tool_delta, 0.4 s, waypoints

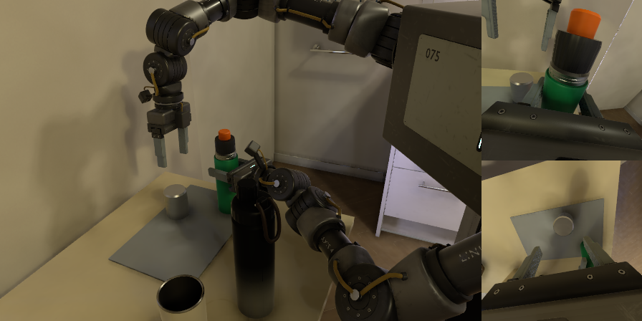R -181 400 768, -4 100 -9, 41 10 91, 81. L -65 452 793, -73 13 68, 68 0 73, 60. Base. Camera 580, -2 48 88, 100 4 0

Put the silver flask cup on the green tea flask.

R510504572488498456503 L500500500500500501490 B500500500
